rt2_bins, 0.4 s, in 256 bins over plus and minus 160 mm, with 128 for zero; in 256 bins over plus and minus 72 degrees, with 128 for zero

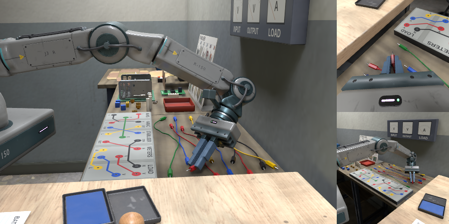R 656 -58 24, -46 -61 -64, -80 60 0, 10. Base. Camera 695 -800 354, -13 96 -26, 99 14 -1

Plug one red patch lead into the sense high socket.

0 85 110 158 138 121 137 255 128 128 128
